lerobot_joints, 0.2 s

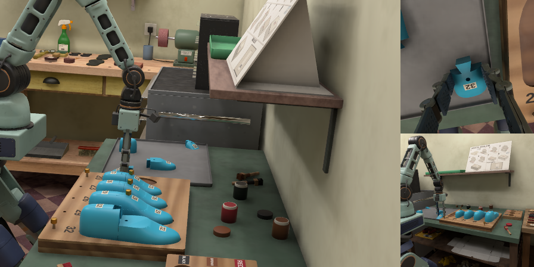R joints 7 23 9 128 -11 33 5, 392 -3 39, -4 -4 -100, 10 -99 3, 50. Torso joints 292. Base. Camera 593 -1533 573, 2 97 -26, 100 0 8
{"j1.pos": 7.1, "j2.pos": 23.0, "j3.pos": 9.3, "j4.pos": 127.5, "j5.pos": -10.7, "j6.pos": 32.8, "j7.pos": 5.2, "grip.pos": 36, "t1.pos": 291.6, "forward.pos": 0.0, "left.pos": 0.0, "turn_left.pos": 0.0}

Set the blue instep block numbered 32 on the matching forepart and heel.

{"j1.pos": 7.1, "j2.pos": 22.9, "j3.pos": 9.3, "j4.pos": 127.5, "j5.pos": -10.7, "j6.pos": 32.9, "j7.pos": 5.2, "grip.pos": 29, "t1.pos": 291.6, "forward.pos": -0.2, "left.pos": 0.0, "turn_left.pos": 0.0}
